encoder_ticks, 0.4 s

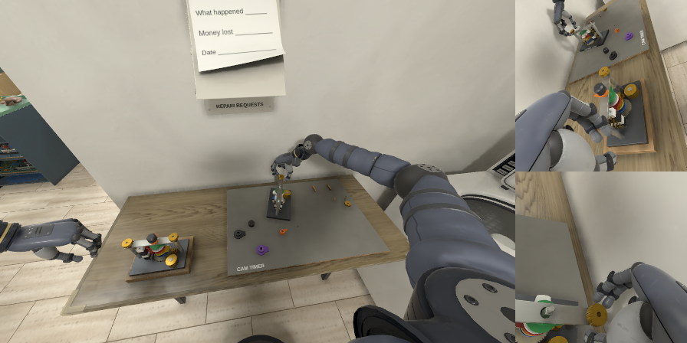R joints 71 55 -80 73 95 -48 -24, 638 -336 986, -1 -1 -100, 81 58 -1, 34, tips 15 22 124, 24 71 125, 6 72 125, -10 40 66, -22 39 59. L joints 76 74 -83 94 123 -65 -68, 482 329 1044, 1 -7 -100, -20 98 -7, 18, tips 15 -30 124, 24 -63 126, 6 -63 125, -10 -40 66, -21 -39 60. Torso joints 788. Base. Camera 129 -30 1509, 71 -27 -65, -35 -94 0
2861,2674,1141,2884,3133,1503,1775,34,15,22,124,24,71,125,6,72,125,-10,40,66,-22,39,59,2912,2886,1109,3119,3452,1304,1271,18,15,-30,124,24,-63,126,6,-63,125,-10,-40,66,-21,-39,60,788,0,0,2048

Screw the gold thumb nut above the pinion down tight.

2856,2561,1226,2638,3313,1252,1248,34,15,22,124,24,71,125,6,72,125,-10,41,66,-21,39,59,2912,2888,1109,3122,3452,1304,1271,18,15,-30,125,24,-64,126,6,-64,125,-10,-40,66,-21,-39,60,788,0,0,2048
